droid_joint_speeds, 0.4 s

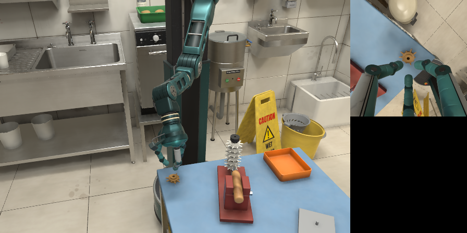R joints 43 38 60 27 -67 136, 530 -346 942, 0 0 -100, -100 5 0, 28, tips 0 -22 153, 19 11 153, -19 11 152. Torso joints 789. Base. Camera 1275 -638 1591, -80 33 -50, 39 92 -2

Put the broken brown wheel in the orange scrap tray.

[0.01, 0.06, -0.52, 0.16, 0.40, -0.29, 0.81, 0.000, 0.000, 0.000, 0.000, 0.000, 0.000, 0.000, 0.000, 0.000, 0.000, 0.000, 0.000, 0.000]
